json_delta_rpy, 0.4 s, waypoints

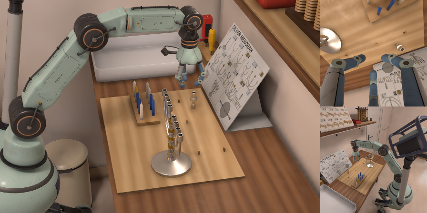R 554 28 205, -1 -1 -100, 83 55 -1, 44, tips 0 -30 146, 26 15 146, -26 15 146. Base. Camera 26 -1601 1201, 21 81 -54, 97 -25 0

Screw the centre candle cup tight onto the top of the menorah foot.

{"arm": {"position": {"x": 56.5, "y": 101.6, "z": -79.1}, "rotation": {"roll": 0.2, "pitch": -0.4, "yaw": 28.5}, "thumb": {"thumb_x": 0.0, "thumb_y": -0.4, "thumb_z": -0.1}, "index": {"index_x": 0.1, "index_y": 0.0, "index_z": -0.1}, "middle": {"middle_x": -0.2, "middle_y": -0.2, "middle_z": -0.1}}}
